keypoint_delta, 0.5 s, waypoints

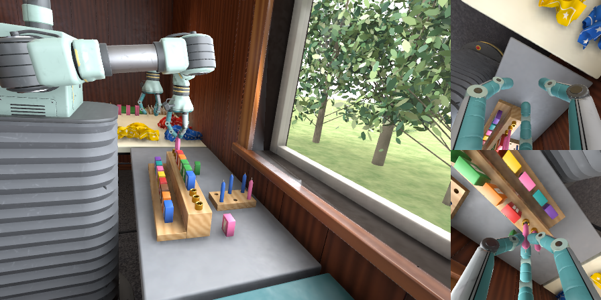R -152 248 962, 0 100 0, -59 0 81, 8, tips 0 -12 146, 10 6 146, -11 6 146. L -332 224 1246, 0 100 0, 20 0 98, 49, tips 0 33 146, 28 -17 147, -28 -17 147. Base. Camera 427, 3 29 96, 99 -11 0

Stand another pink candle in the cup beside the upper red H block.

R499524500494500504504500491t500507496i489496494m509493495 L500500500501500504499500495t500500500i500500500m500500500 B500500500
